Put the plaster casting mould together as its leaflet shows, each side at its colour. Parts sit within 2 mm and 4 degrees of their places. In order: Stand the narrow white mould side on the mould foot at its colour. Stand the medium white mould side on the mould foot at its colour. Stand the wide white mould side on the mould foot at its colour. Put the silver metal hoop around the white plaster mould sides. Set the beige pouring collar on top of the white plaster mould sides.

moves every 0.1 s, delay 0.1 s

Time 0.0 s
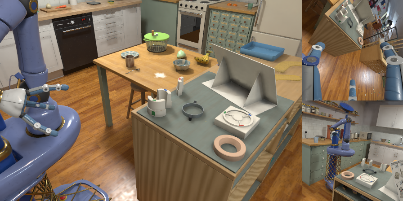C533 R425603392580548537557459429142t500418647i571541647m429541647e399530434

hold
Re505501499
Re515503496
Re523505494
Re528508492
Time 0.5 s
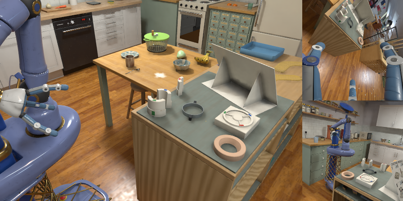C533 R425603392580548537557459429142t500418647i571541647m429541647e405532433

Re531510490
Re531511489
hold
hold
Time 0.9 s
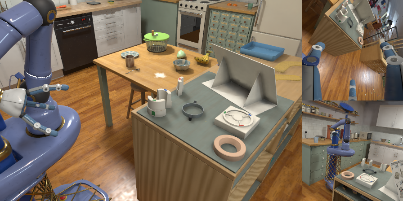C533 R426603392580548536557459429142t500418647i571541647m429541647e416536429

hold
hold
B501495499
B503488497
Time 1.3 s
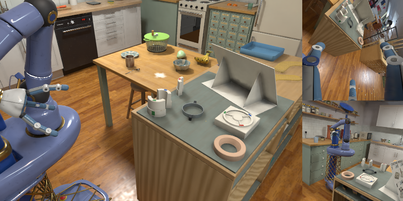C533 R425603392580548537557459429142t500418647i571541647m429541647e416535429

R502500500 B506480494
B508473492
B510465491
B511458489
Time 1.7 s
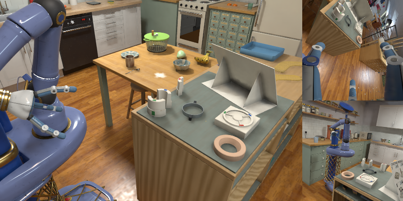C533 R436603388581548535555459428142t500418647i571541647m429541647e428535425

B513452487
B514447485
B515443484
B516439483
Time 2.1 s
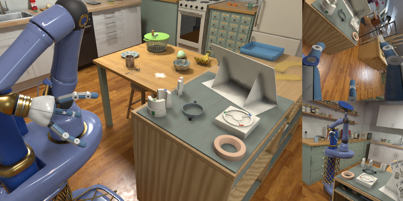C533 R453603380582548532553459426142t500418647i571541647m429541647e443535418

B517435482
B518433482
B518435483
B517435483
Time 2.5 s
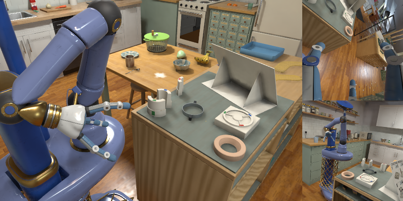C533 R481603365584548527549459423142t500418647i571541647m429541647e475535403

B516437482
B516438483
B516442484
B514448486
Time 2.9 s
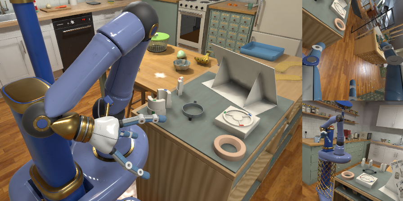C533 R501603353585548524545459421142t500418647i571541647m429541647e494535392

B513452487
B511459489
B510466491
B508473493
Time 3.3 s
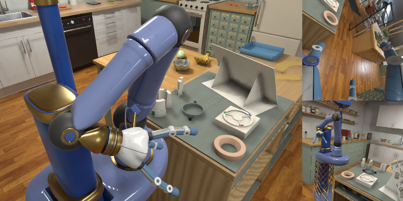C533 R518603341585548520542459419142t500418647i571541647m429541647e516535380

B505481495
B502490497
hold
hold
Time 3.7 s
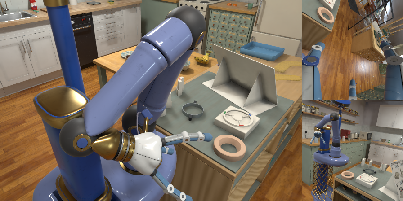C533 R522603338586548519541459419142t500418647i571541647m429541647e520535376

hold
hold
hold
R499499499499500500500
R498498496498500501500
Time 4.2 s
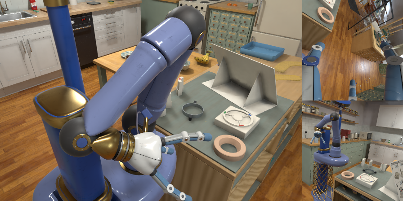C533 R522603338586548519541459419142t500418647i571541647m429541647e520535377

R496496494496499501500
R494495491494499502500
R492493489493499503500e502501498
R490491486492499504500e503502497
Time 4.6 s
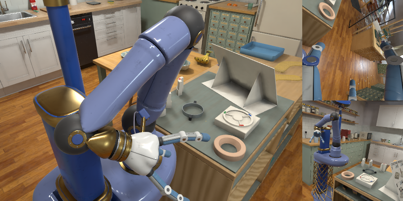C533 R519601335584552517544454423142t500418647i571541647m429541647e520535376

R488489484490499504500e501501497
R485487483489499505500e501501498
R484485483490499508500e503501498
R482483483491500511500e505502498
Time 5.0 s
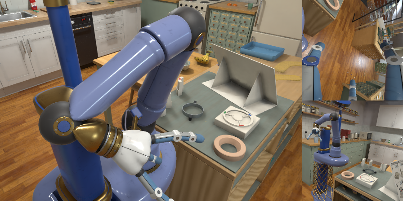C533 R514597328580559511548447430142t500418647i571541647m429541647e520536375

R480482484494503514500e508503499
R478480488499507518500e513506500
R478480494506513522500e518508501
R482482501510518524500e522510503
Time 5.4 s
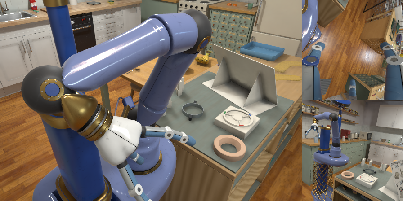C533 R503588322561579503555460427142t500418647i571541647m429541647e526538375

R486484506512522523500e523510505
R489484510513526522500e523511507
R490484513512528521500e523512508
R492483516510530521500e523513510
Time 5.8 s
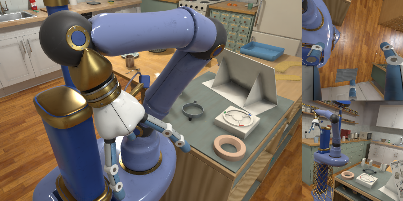C533 R497582326532595501532490406142t500418647i571541647m429541647e535543378

R494481519508533522500e523514512
R496478523506536522500e524516514
R498476525502538522500e523517515
R499473528498541522500e523518517
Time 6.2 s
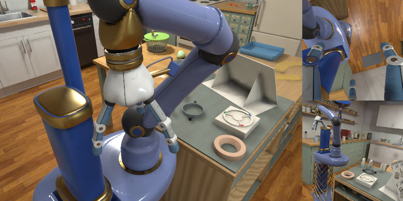C533 R494574333505600500489501401142t500418647i571541647m429541647e543548382

R500471532494543522500e522519518
R501468538490545521500e521521518
R502467542485548520500e520522516
R501466549478554518500e520523511
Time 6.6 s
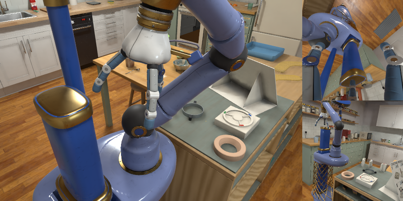C533 R493559350468595496429473436142t500418647i571541647m429541647e555558391

R496469553471560513500e518522495
R487478550468560505500e511515470
R480489535471549499500e500506450
R477496523475538497500e490499441
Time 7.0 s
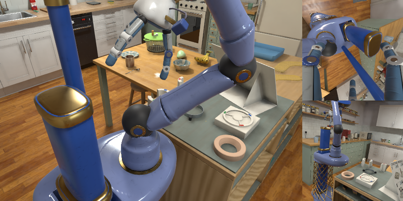C533 R488549369453587489413455521142t500418647i571541647m429541647e559565381

R479499520477532498500e483496440
R482498522477531500500e477495441
R487497523477531503500e471495443
R492496524477531506500e466496446
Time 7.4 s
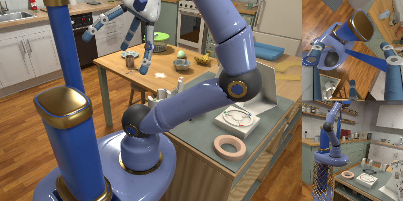C533 R481548378446582482434473570142t500418647i571541647m429541647e550562358

R497495525478532510500e461497449
R501495525479532513500e456497454
R507494525481533514500e451496458
R513496527484534513500e446494465
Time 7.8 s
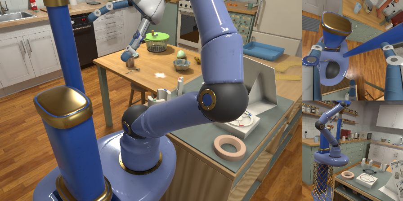C533 R481545389425565488478493597142t500418647i571541647m429541647e532561338

R519502530488536509500e442490473
R526511534489539500500e437485484
R538521535489542488500e434477498
R553527531488541478500e435472513
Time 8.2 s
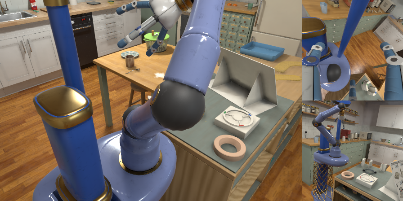C533 R492549404426564520534509594142t500418647i571541647m429541647e507555332

R570526518489536472500e439469527
R582519498494526471500e449470535
R579509477501513474500e461475536
R568503462505503477500e472481533
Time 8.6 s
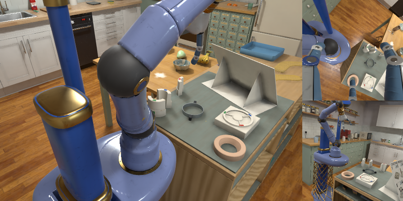C533 R524558405464585537568497573142t500418647i571541647m429541647e486543344

R554499454506497479500e481486528
R543498450506494479500e486489525
R534497445505493478500e488490523
R524497441502492478500e490492521
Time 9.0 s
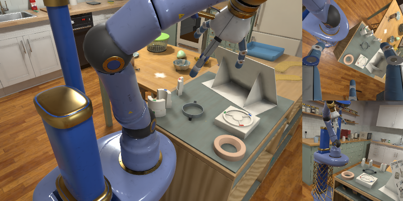C533 R543558387483588545561474575142t500418647i571541647m429541647e481538353

R515496438499492478500e493492521
R507496436496492479500e495493521
R499496435492492481500e498493521
R490497433488493483500e501492522
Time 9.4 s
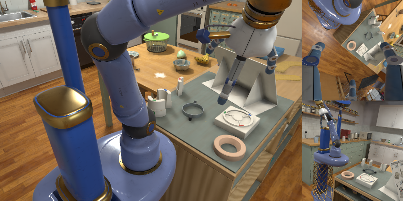C533 R548556357507590543540458581142t500418647i571541647m429541647e478535363

R480499432485496488500e506492525
R468503431482503498500e517490529
R464509444482516513500e531490533
R469515467486531526500e542491535
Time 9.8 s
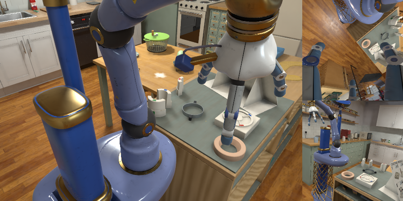C533 R538557331514596526540470587142t500418647i571541647m429541647e481532370

R478517489489542532500e548495536
R484515503488548532500e546498536
R486514511487549530500e542502533
R488507517485545526500e535504534
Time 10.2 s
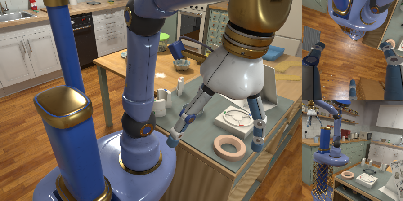C533 R527565327479597511591515539142t500418647i571541647m429541647e502530387

R487503519483543524500e531506532
R487501519482539521500e527507530
R487499520481537519500e525509530
R488497521480535517500e522510528
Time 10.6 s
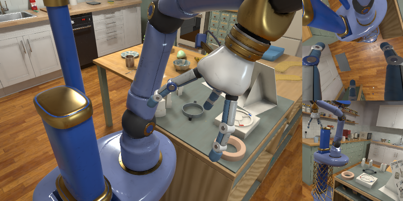C533 R520566334456590507586544475142t500418647i571541647m429541647e513533400

R488495521480533515500e519511527
R488495521480530513500e517511527
R488494521480528512500e514511526
R489494521480526511500e512512524
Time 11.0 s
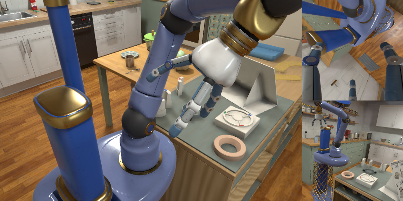C533 R514564342443582505559545433142t500418647i571541647m429541647e519536409

R490494520481523509500e511512522
R491495519482521507500e509511520
R491495518484520506500e508510518
R492496517485518506500e507510516
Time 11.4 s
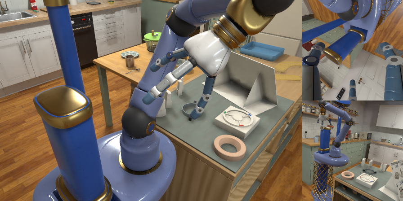C533 R510562350435576503528527408142t500418647i571541647m429541647e524541419

R492496515486516505500e506510515
R493497514488513504500e504509513
R495498512490511503500e503507511
R496498510491510503500e503506509
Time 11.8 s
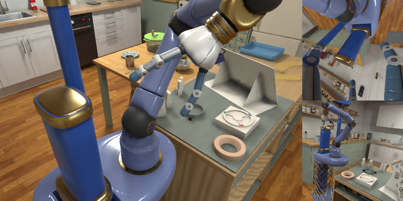C533 R506560357431572503503508400142t500418647i571541647m429541647e527546426

R496498508493508502500e502505507
R497498506495505502500e501504505
R498499504497503501500
R499500502498502501500
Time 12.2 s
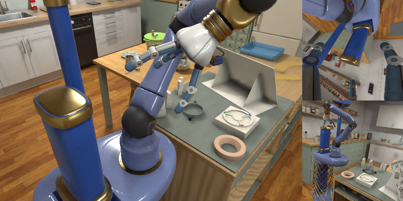C533 R505559359429571503495499400142t500418647i571541647m429541647e527547428

hold
hold
hold
R502501498501499499500
R508506494505494499500e491493496
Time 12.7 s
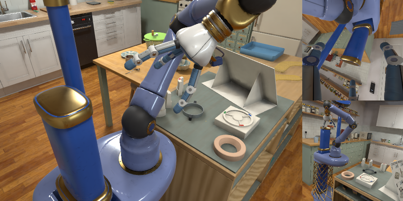C533 R505560359429571503494499400142t500418647i571541647m429541647e528548429

R517513487509487498500e481485491
R529522484514480497500e472479485
R540530486518473496500e466475477
R549535495522468495500e463475469
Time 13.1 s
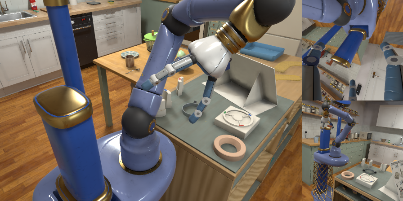C533 R516568354431573498521518404142t500418647i571541647m429541647e517540422

R555537509524465494500e463476462
R555535523524464494500e467480457
R549530535524465493500e473484456
R539523542522469494500e480489458
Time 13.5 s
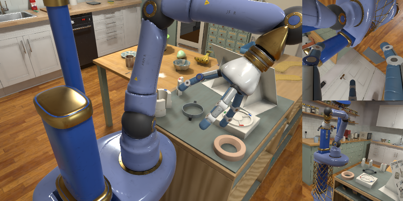C533 R538583362439579491565543437142t500418647i571541647m429541647e504532405

R528516540519474495500e487493463
R518509531514482496500e492497472
R509504519509490497500e496499483
R504501508e499500493
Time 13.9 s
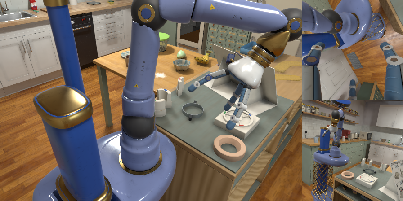C533 R546587375446583490581549467142t500418647i571541647m429541647e500530394

hold
hold
hold
hold
R501501504502497500500
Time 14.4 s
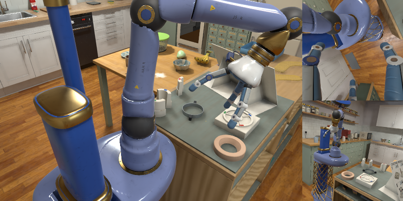C533 R547587375446584491581549468142t500418647i571541647m429541647e500530393

R504502514505492499500e499499488
R507503528510486498500e498500475
R506502541515480498500e500501464
R501497551520475497500e502504456
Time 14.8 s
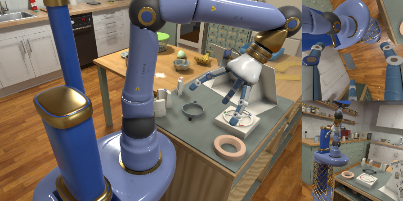C533 R549589384449585492585550485142t500418647i571541647m429541647e500530384

R493491560524470497500e507508449
R483483561527468497500e512513446
R473475556528468497500e517518446
R465470545528470497500e521521449
